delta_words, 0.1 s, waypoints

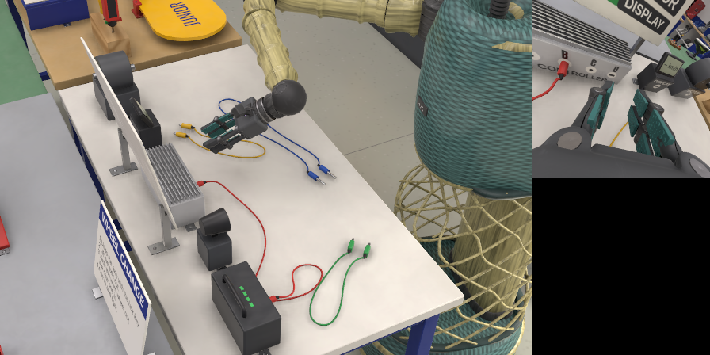R -115 1216 1504, -82 58 2, -16 -26 95, 36. Camera 1313, 1 67 74, 100 -2 0

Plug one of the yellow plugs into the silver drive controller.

R left 22 down 4 away 48 tipnear 6 cw 14 tipleft 5
